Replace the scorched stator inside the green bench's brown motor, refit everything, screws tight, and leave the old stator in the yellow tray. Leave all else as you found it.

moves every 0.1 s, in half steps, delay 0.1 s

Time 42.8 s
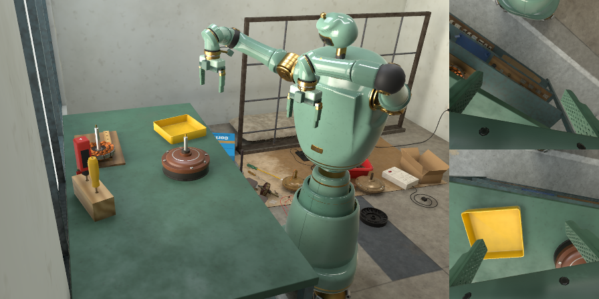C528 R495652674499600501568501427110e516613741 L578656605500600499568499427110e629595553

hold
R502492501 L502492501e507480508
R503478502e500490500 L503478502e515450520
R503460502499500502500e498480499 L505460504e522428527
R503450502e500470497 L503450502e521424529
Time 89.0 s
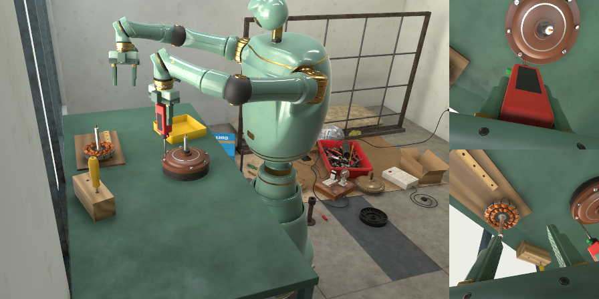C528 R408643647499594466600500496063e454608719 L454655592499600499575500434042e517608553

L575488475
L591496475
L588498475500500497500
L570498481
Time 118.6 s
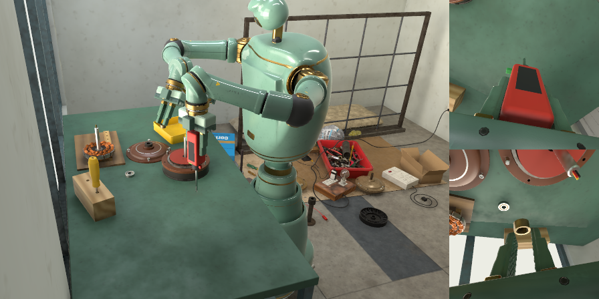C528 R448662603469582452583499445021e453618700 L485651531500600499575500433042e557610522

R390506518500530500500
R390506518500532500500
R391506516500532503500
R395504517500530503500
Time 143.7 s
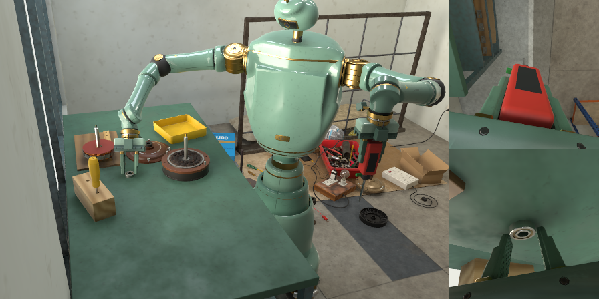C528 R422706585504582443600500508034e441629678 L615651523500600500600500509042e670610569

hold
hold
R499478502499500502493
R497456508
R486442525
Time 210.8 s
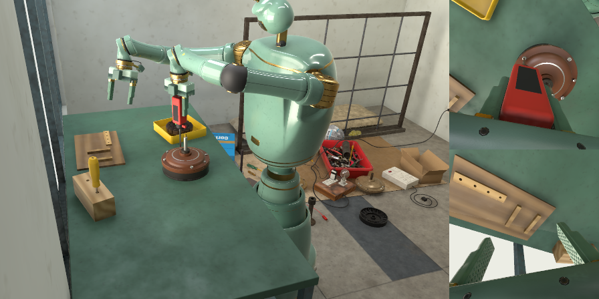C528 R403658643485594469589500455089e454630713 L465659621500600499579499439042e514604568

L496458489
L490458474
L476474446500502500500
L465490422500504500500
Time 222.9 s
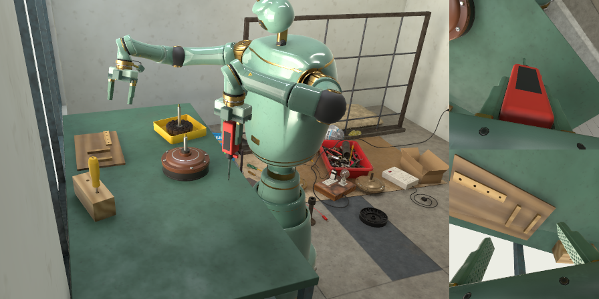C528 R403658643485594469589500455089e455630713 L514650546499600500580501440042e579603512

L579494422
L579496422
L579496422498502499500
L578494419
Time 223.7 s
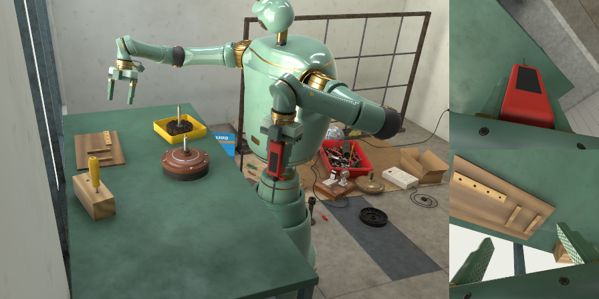C528 R403658643485594469589500455089e455630713 L547648512499600499579501439042e618615515

L578494419
L578494419
L580496420
L575496424
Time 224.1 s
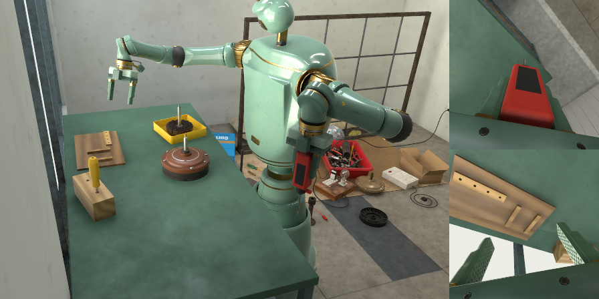C528 R403658643485594469589500455089e455630713 L563647494499600500579501439042e628619520

L561494438
L543494458
L523496477
hold
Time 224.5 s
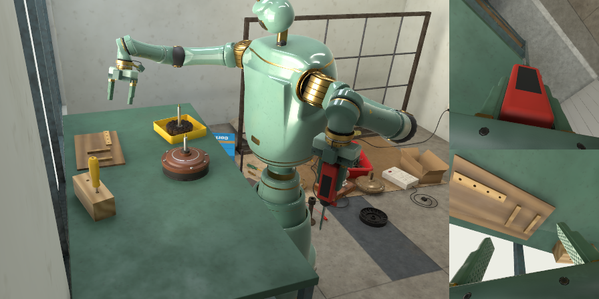C528 R403658643485594469589500455089e455630713 L576647481499600500579501439042e631620522

hold
L502498501
hold
B499501497
B498501491
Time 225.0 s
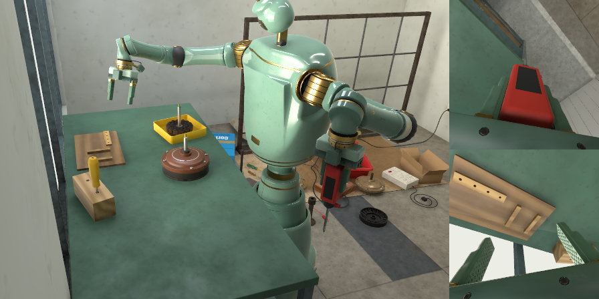C528 R403658643485594470589500455089e455630713 L577647480499600499579500439042e631620522

B498502484
B497504477
B495505470
B494505463
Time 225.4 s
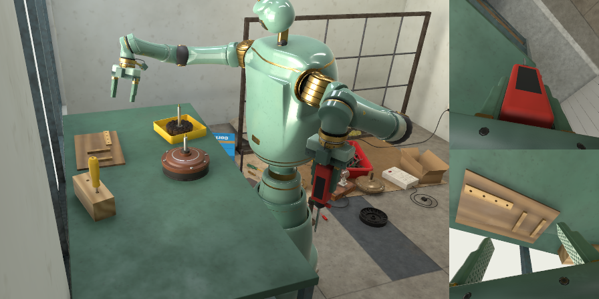C528 R405658652483594470587500450089e459630718 L569647480499600499576500434042e627620519

B494506458
B493508452
B491508447
B490509441
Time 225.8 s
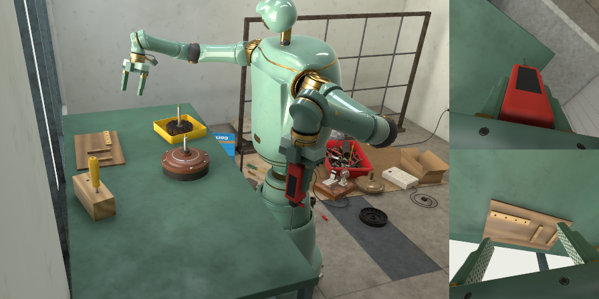C528 R411658673480594473579500439089e472630730 L551647481499600499566500425042e614620513

B490510436
B490511432
B489511428
B488512424
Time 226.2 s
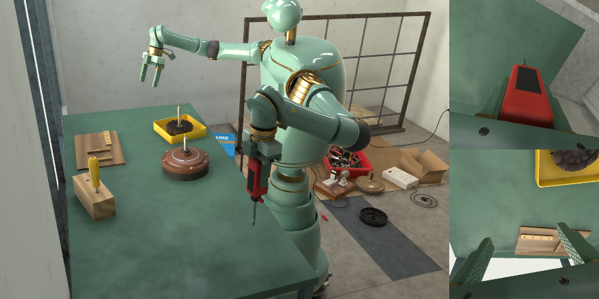C528 R424658702475594477566500425089e495630746 L525647486499600500550500414042e594620506

B488513421
B488513418
B488513418
B487514416
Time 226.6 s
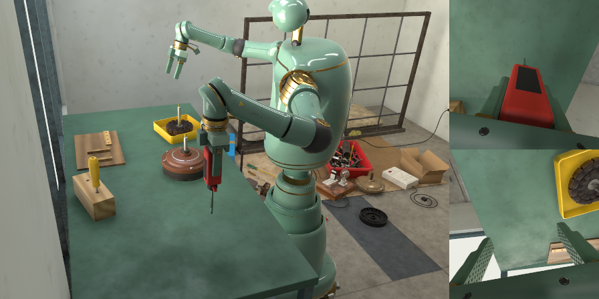C528 R449658734470594484546500411089e527630759 L495647500499600500528500404042e567620502

B487514415
B487513415
B487513415
B487514414
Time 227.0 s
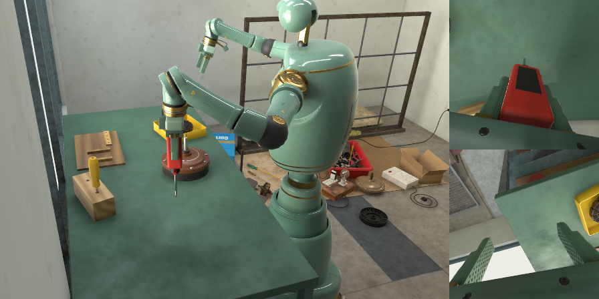C528 R482658760467594492522500402089e564630765 L467647522499600500503500400042e538620506

B488513417
B488513419
B488513422
B488512425
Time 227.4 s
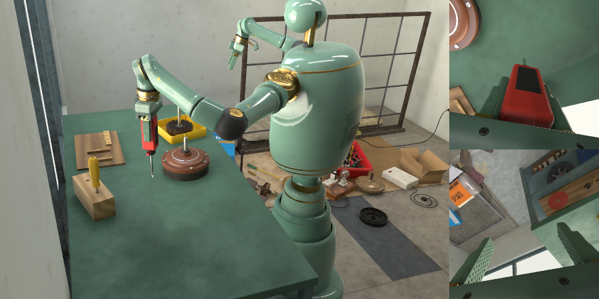C528 R519658776466594500497500400089e600630761 L446647549499600500479500402042e511620517

B489511427
B489511431
B490510437
B491509441
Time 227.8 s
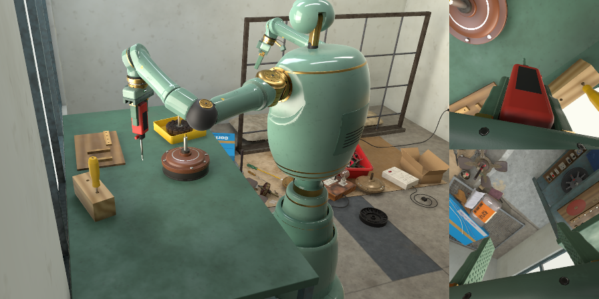C528 R554658782467594508476500403089e631630750 L435647576499600500458500409042e490620531

B492508447
B493507452
B493507457
B494506464
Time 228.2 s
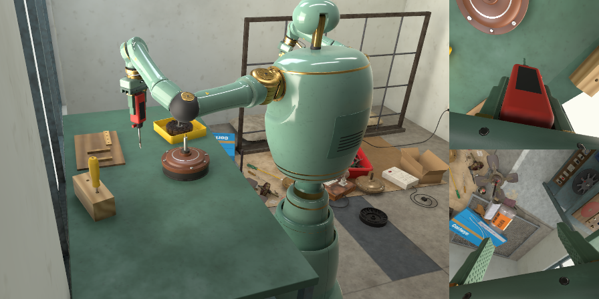C528 R580658782468594513461500408089e652630738 L430647598499600501444500417042e477620545

B495505471
B496503477
B497502483
B499502490
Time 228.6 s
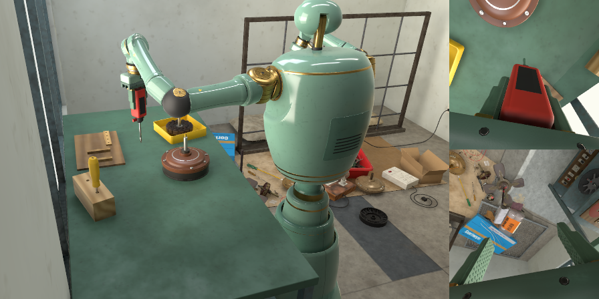C528 R593658781470594515454500411089e662630729 L429647609499600501438500422042e470620553

hold
hold
hold
hold
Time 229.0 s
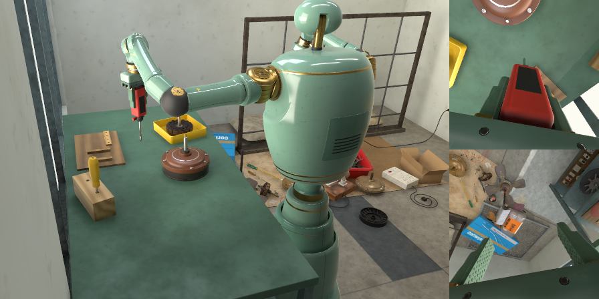C528 R595658780470594516453500412089e664630727 L428647610499600501437500422042e469620555

L490496480500502500500
L476498459500504500500
Re500500500 L463500433499508502500e516496477
L454498416499510504500e518492474
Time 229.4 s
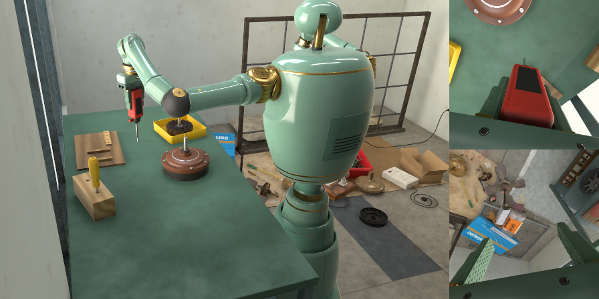C528 R595658780470594516453500412089e664630727 L425647605500600501435500424042e470621554

L450498408500512503500e518490476
L449498407500512503500
L446500404498510503500
L446500407498510503500
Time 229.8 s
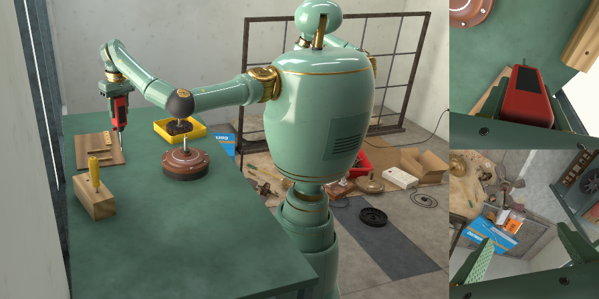C528 R595658780470594516453500412089e664630727 L414648585499600501429500430042e473619549

L446500407499512504500
L446498407499512504500
L446498407498512503500
L448500411496510505500
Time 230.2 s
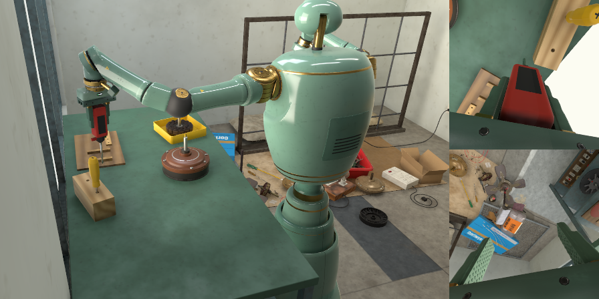C528 R595658780470594516453500412089e664630727 L402648565498600501423499436042e471619551

L459500430496508505500
L471498449498506503500
L487496475
hold
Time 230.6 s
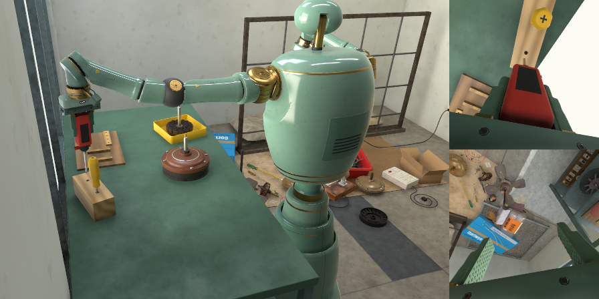C528 R595658780470594516453500412089e664630727 L394649552497600501420498440042e466615562

L498496499
hold
hold
hold
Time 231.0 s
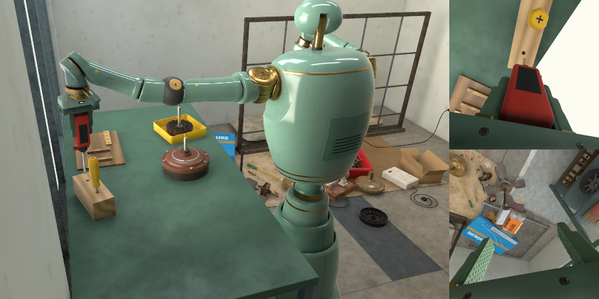C528 R595658780470594516453500412089e664630727 L394649551496600500420497440042e465614563

hold
hold
L502496501
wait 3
L507504495
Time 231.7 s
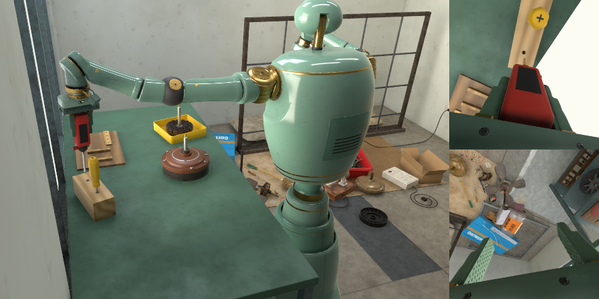C528 R595658780470594516453500412089e664630727 L394649552496600500420497440042e465614563

L513514493
L513518493
L511518496
L506518499
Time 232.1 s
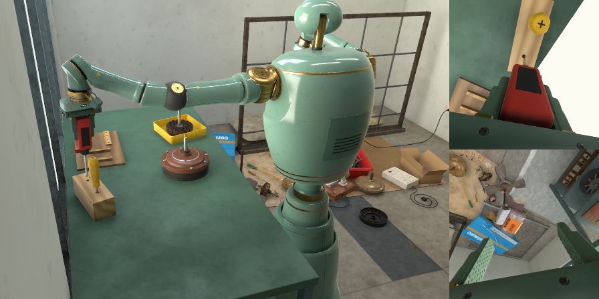C528 R595658780470594516453500412089e664630727 L396651550496600500420496440042e468617558

L503520500
L503522500
L501526498
L503538500
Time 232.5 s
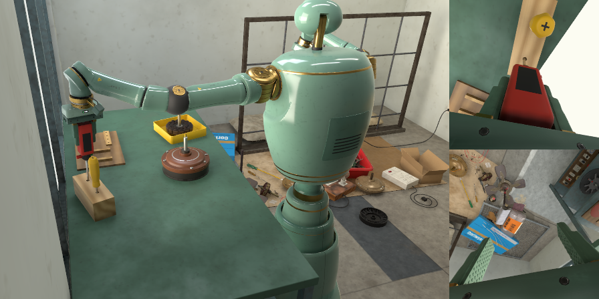C528 R595658780470594516453500412089e664630727 L396657550496600500420496440042e469619555

L503546500e507516488
L503540500e503514492
L502530501e502508497
L503522502e502504497
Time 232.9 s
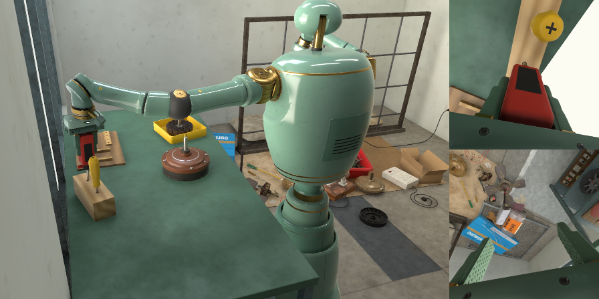C528 R595658780470594516453500412089e664630728 L396665550495600500420496440042e471622552

Re498500499 L504518501501502498528e501506498
L503510500
hold
hold
